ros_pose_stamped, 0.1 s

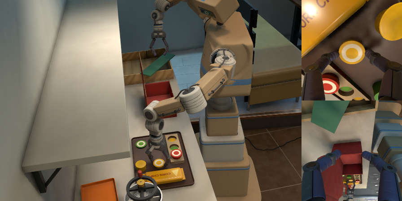R 362 -281 1040, 0 35 -94, -100 1 0, 42, tips 0 -30 146, 0 29 146. L 352 479 845, 0 0 -100, 91 -42 0, 53, tips 0 35 146, 0 -34 146. Base. Camera 206 1691 2049, 10 -82 -57, -99 -6 -9
right_pose: {position: {x: 0.3617, y: -0.2814, z: 1.0402}, orientation: {x: -0.694, y: 0.698, z: 0.124, w: 0.125}}
right_gripper: {position: 0.0425}
right_thumb: {thumb_x: 0.0000, thumb_y: -0.0302, thumb_z: 0.1461}
right_index: {index_x: 0.0000, index_y: 0.0289, index_z: 0.1464}
left_pose: {position: {x: 0.3523, y: 0.4786, z: 0.8448}, orientation: {x: -0.843, y: -0.538, z: -0.001, w: 0.002}}
left_gripper: {position: 0.0526}
left_thumb: {thumb_x: 0.0000, thumb_y: 0.0354, thumb_z: 0.1458}
left_index: {index_x: 0.0000, index_y: -0.0338, index_z: 0.1463}
base: {forward: 0.0000, left: 0.0000, turn_left: 0.000}

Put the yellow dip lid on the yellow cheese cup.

right_pose: {position: {x: 0.3616, y: -0.2815, z: 1.0404}, orientation: {x: -0.694, y: 0.698, z: 0.123, w: 0.125}}
right_gripper: {position: 0.0429}
right_thumb: {thumb_x: 0.0000, thumb_y: -0.0301, thumb_z: 0.1466}
right_index: {index_x: 0.0000, index_y: 0.0293, index_z: 0.1464}
left_pose: {position: {x: 0.3522, y: 0.4784, z: 0.8732}, orientation: {x: -0.838, y: -0.546, z: 0.000, w: 0.002}}
left_gripper: {position: 0.0379}
left_thumb: {thumb_x: 0.0000, thumb_y: 0.0325, thumb_z: 0.1451}
left_index: {index_x: 0.0000, index_y: -0.0289, index_z: 0.1454}
base: {forward: 0.0001, left: 0.0000, turn_left: 0.000}
